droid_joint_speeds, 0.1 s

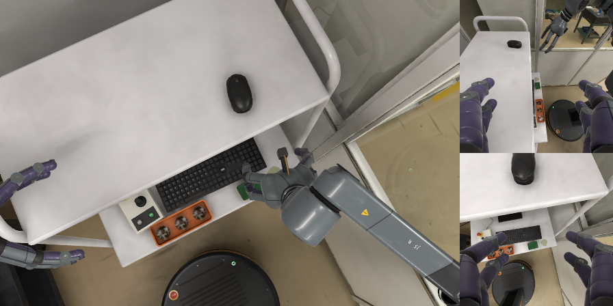R joints 77 113 -60 136 -91 78 -54, 445 -387 1305, 45 -12 -89, -18 -98 4, 110, tips 22 -65 176, 22 64 176, -22 64 176, -22 -65 176. L joints 72 46 -42 94 -63 92 -132, 542 48 1482, -8 -75 -66, -100 9 2, 151, tips 22 88 176, 22 -88 176, -22 -88 176, -22 88 176. Torso joints 832. Camera 383 -226 2189, 16 -9 -98, -45 -89 1

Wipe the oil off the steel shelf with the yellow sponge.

[-0.17, 0.17, -0.49, 0.14, -0.35, -0.57, -0.12, 0.28, 0.000, 0.000, 0.000, 0.000, 0.000, 0.000, 0.000, 0.000, 0.000, 0.000, 0.000, 0.000, 0.03, 0.00, 0.01, 0.00, 0.01, 0.02, 0.03, 0.00, 0.000, 0.000, 0.000, 0.000, 0.000, 0.000, 0.000, 0.000, 0.000, 0.000, 0.000, 0.000, -0.017]
